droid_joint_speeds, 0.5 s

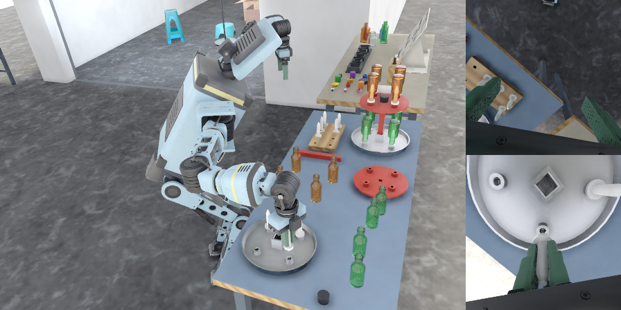R joints 117 113 -78 83 92 -96 29, 231 -746 107, 1 0 -100, 86 51 1, 13. L joints 157 36 -86 109 -57 102 -103, 408 142 292, 0 0 -100, 0 100 0, 110. Torso joints 307. Base. Camera 70 -1599 995, 3 84 -54, 99 -10 -11

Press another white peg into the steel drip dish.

[-0.03, 0.00, -0.24, 0.00, 0.04, 0.26, -0.01, 1.00, 0.00, 0.00, 0.00, 0.00, 0.00, 0.00, 0.00, 0.00, 0.000, 0.000, 0.000, 0.000]
